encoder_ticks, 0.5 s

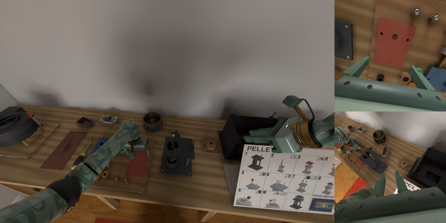R joints 57 80 -57 133 94 -60 -155, 413 -245 348, 46 45 -76, 70 -71 0, 27. L joints 29 17 -31 79 63 -112 62, 471 209 59, 4 0 -100, -1 100 0, 110. Torso joints 421. Base. Camera 123 9 699, 73 8 -67, 11 -99 0
2694,2963,1401,3566,3118,1364,284,27,2379,2247,1695,2952,2760,775,2758,110,421,0,0,2048

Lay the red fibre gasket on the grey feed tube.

2694,2963,1401,3566,3118,1364,283,27,2391,2237,1698,2924,2780,753,2761,110,421,0,0,2048
